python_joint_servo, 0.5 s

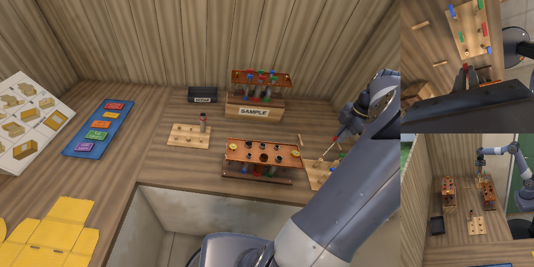R joints 31 39 62 0 78 -122, 516 -271 212, 0 0 -100, -100 -3 0, 9. Torso joints 518. Base. Camera 19 165 702, 66 11 -74, 17 -99 0
arm.servo_j([0.538, 0.686, 1.091, 0.001, 1.368, -2.138])
arm.gripper.move(0.009)
torso.move(0.518)
base.move(0.000, 0.000, 0.000)

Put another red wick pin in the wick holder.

arm.servo_j([0.537, 0.696, 1.107, -0.001, 1.338, -2.137])
arm.gripper.move(0.007)
